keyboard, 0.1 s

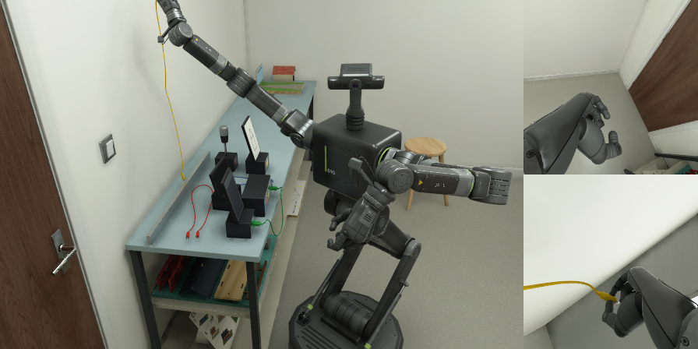R -369 169 1862, 11 -44 89, -61 -74 -29, 0, tips 18 36 106, 19 57 107, 6 45 63, -10 43 56, -22 42 51. L 138 690 932, -60 70 40, 25 -30 92, 14, tips 17 -27 106, 17 -67 107, 6 -44 74, -10 -41 67, -22 -39 60. Base. Camera 1078, -2 47 88, 100 5 0

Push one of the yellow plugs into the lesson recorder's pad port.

R> thumb -1 0 0
